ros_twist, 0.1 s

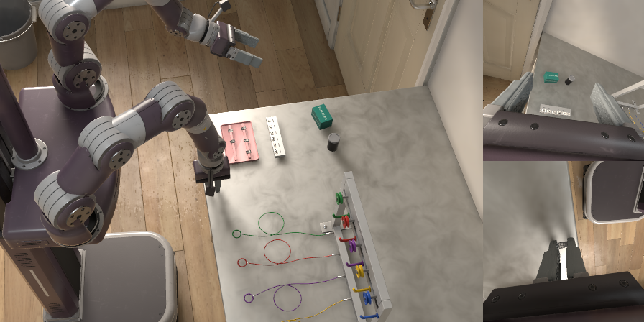R 382 38 12, 0 0 -100, -99 -10 0, 15. L 518 300 279, 88 -14 -44, 0 -95 31, 94. Camera 382 -916 1695, 4 52 -85, 100 -7 1

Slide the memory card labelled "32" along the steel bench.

right_twist: {linear: {x: 0.000, y: 0.000, z: 0.000}, angular: {x: 0.00, y: 0.00, z: 0.00}}
right_gripper: {position: 0.012}
left_twist: {linear: {x: -0.004, y: 0.005, z: 0.001}, angular: {x: 0.00, y: 0.00, z: 0.00}}
left_gripper: {position: 0.094}
